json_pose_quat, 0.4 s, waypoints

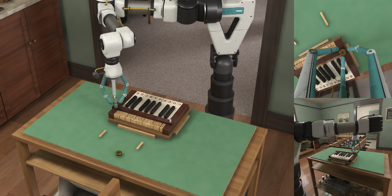R 358 -556 88, 0 0 -100, -100 -4 0, 33, tips 0 -23 199, 20 11 199, -20 11 199. Base. Camera 1845 -456 1072, -84 2 -54, 4 100 -3
{"arm": {"position": [0.358, -0.556, 0.088], "rotation": [0.003, -0.720, 0.694, 0.000], "gripper": 0.033, "thumb": [0.000, -0.023, 0.199], "index": [0.020, 0.011, 0.199], "middle": [-0.020, 0.011, 0.199]}, "base": [0.000, 0.000, 0.000]}

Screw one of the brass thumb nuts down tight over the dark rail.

{"arm": {"rotation": [0.002, -0.735, 0.678, 0.002], "thumb": [0.000, -0.022, 0.199]}}
